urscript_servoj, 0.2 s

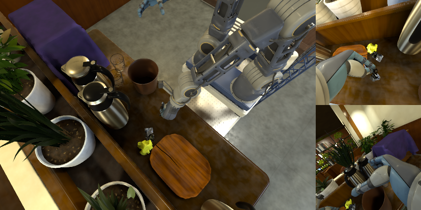R joints 78 -6 -16 140 81 86 -48, 392 -363 403, 79 60 -15, 60 -80 -2, 81, tips 13 -10 103, 18 89 104, 3 90 105, -11 90 102. L joints -23 15 2 123 -20 18 85, 619 -71 190, -6 -50 -87, -80 -50 34, 0, tips 7 -39 103, 18 -39 104, 5 -38 53, -8 -36 47. Torso joints 515. Camera 797 112 877, -25 -29 -92, -71 70 -3
servoj([1.3663, -0.1015, -0.2744, 2.4376, 1.4106, 1.5075, -0.8409]) # right
rq_move(0) # right
set_thumb([0.013, -0.010, 0.103]) # right
set_index([0.018, 0.089, 0.104]) # right
set_middle([0.003, 0.090, 0.105]) # right
set_ring([-0.011, 0.090, 0.102]) # right
servoj([-0.4046, 0.2549, 0.0331, 2.1406, -0.3415, 0.3095, 1.4867]) # left
rq_move(255) # left
set_thumb([0.007, -0.039, 0.103]) # left
set_index([0.018, -0.039, 0.104]) # left
set_middle([0.005, -0.038, 0.053]) # left
set_ring([-0.008, -0.036, 0.047]) # left
set_torso([0.515])

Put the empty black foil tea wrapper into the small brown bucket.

servoj([-0.4713, 0.2679, 0.0969, 2.0277, -0.2843, 0.5123, 1.5129]) # left
rq_move(254) # left
set_thumb([0.014, -0.048, 0.099]) # left
set_index([0.017, -0.026, 0.098]) # left
